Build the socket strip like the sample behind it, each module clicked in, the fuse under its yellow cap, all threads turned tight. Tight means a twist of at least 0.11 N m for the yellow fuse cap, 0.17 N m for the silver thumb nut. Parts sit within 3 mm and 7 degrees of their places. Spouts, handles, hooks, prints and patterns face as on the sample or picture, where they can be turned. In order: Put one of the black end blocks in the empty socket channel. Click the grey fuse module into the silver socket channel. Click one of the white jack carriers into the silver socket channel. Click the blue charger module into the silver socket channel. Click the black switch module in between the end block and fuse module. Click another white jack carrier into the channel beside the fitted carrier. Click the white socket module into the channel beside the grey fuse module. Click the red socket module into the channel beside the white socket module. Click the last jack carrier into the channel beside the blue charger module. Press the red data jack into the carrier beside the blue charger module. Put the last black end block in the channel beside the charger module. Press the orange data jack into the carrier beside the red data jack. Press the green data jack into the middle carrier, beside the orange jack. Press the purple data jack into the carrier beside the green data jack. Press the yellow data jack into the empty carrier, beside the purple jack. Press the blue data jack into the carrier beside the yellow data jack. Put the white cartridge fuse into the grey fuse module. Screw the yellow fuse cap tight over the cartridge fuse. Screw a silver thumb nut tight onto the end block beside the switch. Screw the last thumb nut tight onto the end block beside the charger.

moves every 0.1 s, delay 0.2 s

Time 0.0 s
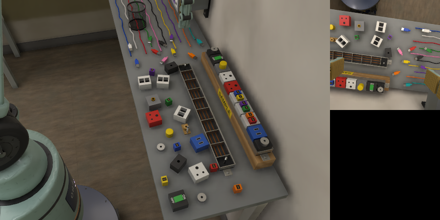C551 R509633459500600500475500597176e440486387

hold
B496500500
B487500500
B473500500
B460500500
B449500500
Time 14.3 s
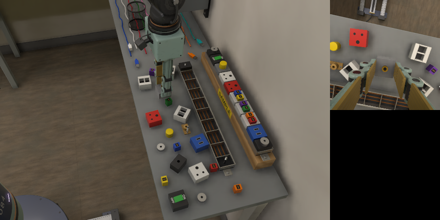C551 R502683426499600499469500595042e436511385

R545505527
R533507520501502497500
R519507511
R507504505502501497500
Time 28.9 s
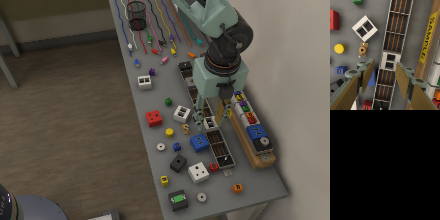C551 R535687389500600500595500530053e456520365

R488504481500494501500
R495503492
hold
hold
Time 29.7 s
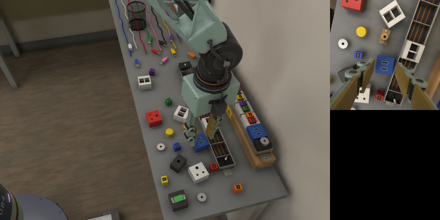C551 R529687378500600500591500541053e452515358

R500509500
R500508500
R500505500
R500502500
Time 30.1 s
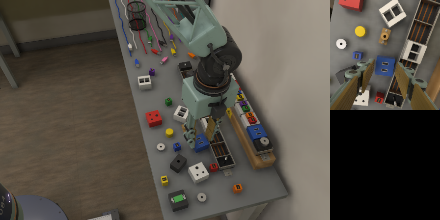C551 R529691378500600500591500541053e454516358

R500501500500500500480
hold
hold
hold
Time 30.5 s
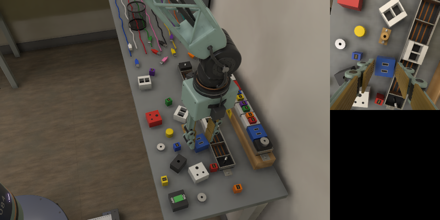C551 R529692378500600500591500541049e455517359

hold
hold
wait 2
R500492500
R501485499
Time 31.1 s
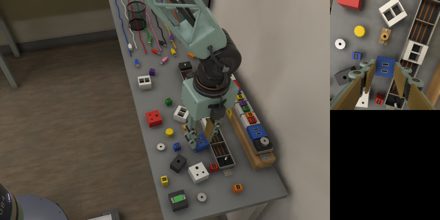C551 R529692378500600500591500541042e455517359

R506480497500502500500
R513484494500505500500
R527491489500509500500
R538498485500511500500
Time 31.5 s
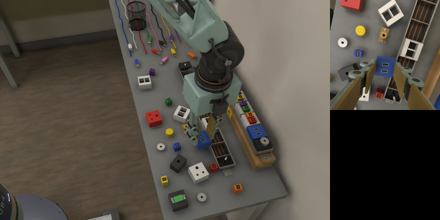C551 R530686377500600500592500540042e452515358

R534504486500510500500
R522505491500507499500
R510503496
hold
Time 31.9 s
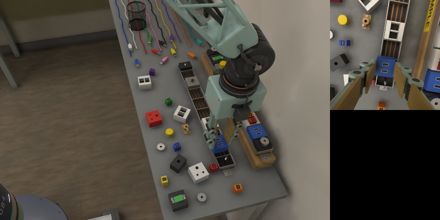C551 R543685372498600501596502527042e458520354

hold
hold
R500502500
R500505500
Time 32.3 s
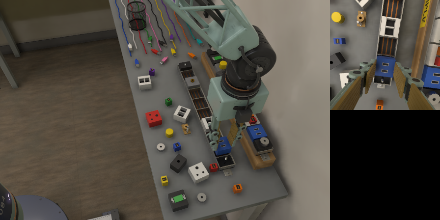C551 R544685372500600500597500525042e459520354

R500509500
R499512499
R500513499
R500513500
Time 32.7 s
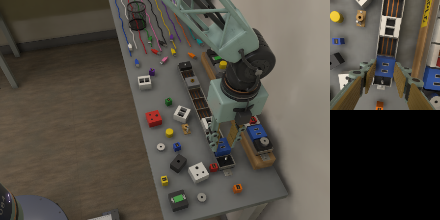C551 R544688372500600500597500525042e460521354

R500513500
R500515500
R500516500
hold
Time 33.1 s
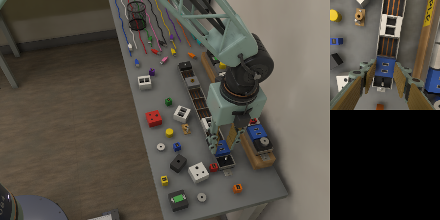C551 R544690371500600500597500525042e462523354

R500517500
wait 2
R500512500
R500508500
R500503500
R500500500
R500499500
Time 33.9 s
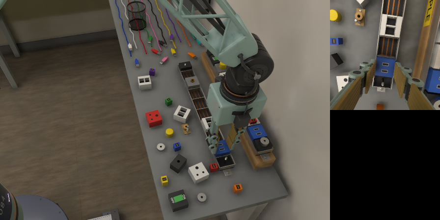C551 R544690371500600500597500525042e462523354

hold
hold
R500499500500500500510
hold
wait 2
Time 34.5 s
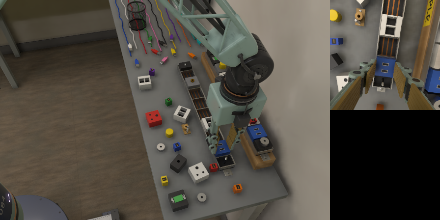C551 R544690371500600500597500525042e462523354

hold
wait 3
R499494498
R496489495
R488486486
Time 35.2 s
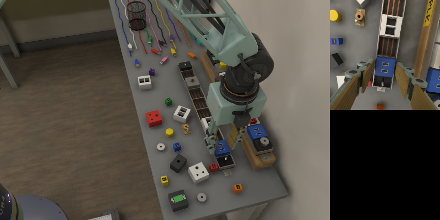C551 R544690371500600500597500525053e462523354

R480489476500499500500
R473493467500498500500
R468497463
R467501460499499501500
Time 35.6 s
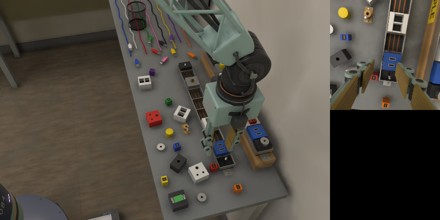C551 R541686368500600500597500525053e457518351

R467502460499498501500
R467503461
R467503461499498501500
R468503462
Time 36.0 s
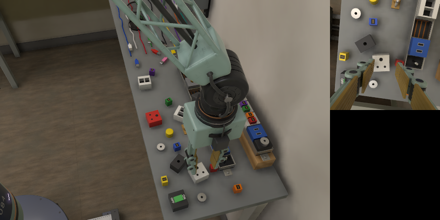C551 R527685350501600501596499528053e450510342

R471503465499499502500
R479502475499499502500
R488501486
R495501495
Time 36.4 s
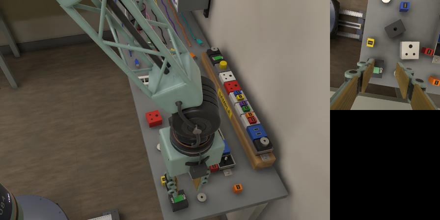C551 R515686336502600501595498530053e444506333

hold
hold
hold
R500503500
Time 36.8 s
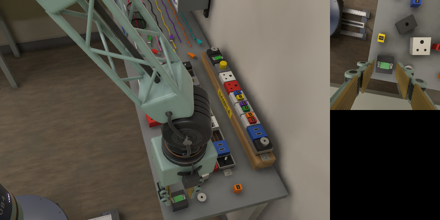C551 R511686331501600501595499531053e443505331

R500506500
R500511499
R500514500
R500513500
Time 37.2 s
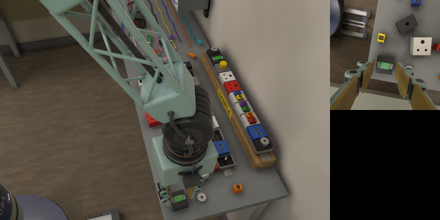C551 R511687331500600500595500531053e444506331

R500508500
R500503500
hold
R500500500
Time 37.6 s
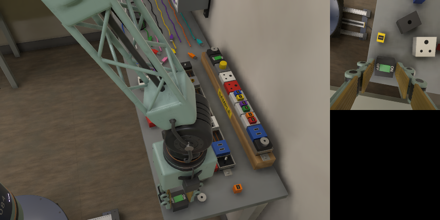C551 R511692331500600500595500531053e447508331

R500500500500500500480
hold
R500500500
hold
hold
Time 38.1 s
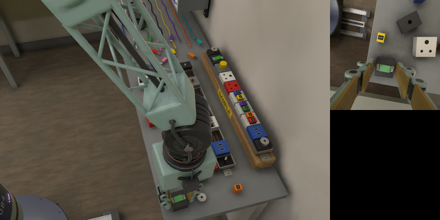C551 R511693331500600500595500531050e447508331

hold
hold
hold
R500493502
R501485507
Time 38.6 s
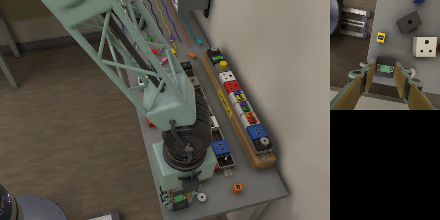C551 R511693331500600500595500531042e447508331

R502474522
R505469538
R505476551
R506489557500501500500
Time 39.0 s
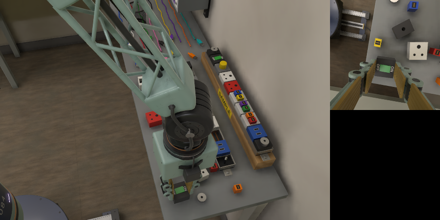C551 R511685336500600500595500530042e443505333

R507499559
R507500559502501500500
R507500559
R506501560502501500500
